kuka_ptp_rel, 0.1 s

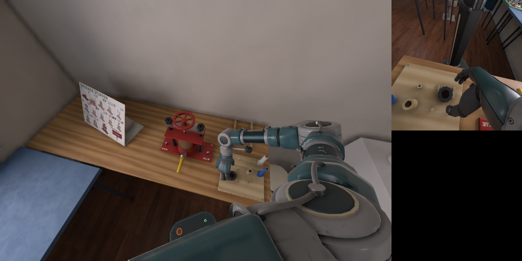R joints 42 57 -88 91 86 -72 -94, 290 -285 83, -10 -36 -93, -67 71 -21, 66, tips 15 6 124, 23 87 125, 7 87 125, -10 40 66, -21 39 60. Torso joints 899. Base. Camera 120 -29 839, 53 -18 -83, -33 -94 0

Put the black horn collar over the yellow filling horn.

PTP_REL {A1 0.52, A2 -3.06, A3 -1.02, A4 -4.56, A5 0.71, A6 -4.59, A7 -3.31}
GRIP(66.2)
